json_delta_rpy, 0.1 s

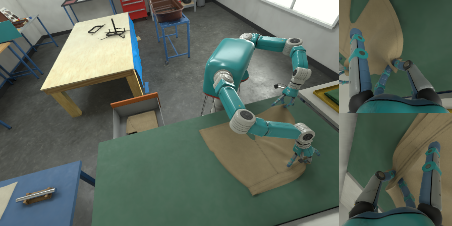R 578 -449 301, 43 -7 -90, -59 73 -34, 1, tips 0 -6 123, 84 0 118, 0 8 122, -75 0 122. L 425 -122 350, -5 -34 -94, -69 69 -21, 1, tips 0 -1 121, 85 0 118, 0 -15 122, -83 0 119. Base. Camera 216 -1066 1190, -41 51 -76, 86 50 -12

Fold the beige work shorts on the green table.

{"right": {"position": {"x": 5.6, "y": 7.6, "z": -0.7}, "rotation": {"roll": -0.3, "pitch": 0.0, "yaw": 1.2}, "grip": 0.00}, "left": {"position": {"x": 1.5, "y": 6.5, "z": 0.5}, "rotation": {"roll": 0.0, "pitch": 0.0, "yaw": 0.5}, "grip": 0.00}, "base": {"forward": 0.1, "left": 0.9, "turn_left": -0.9}}
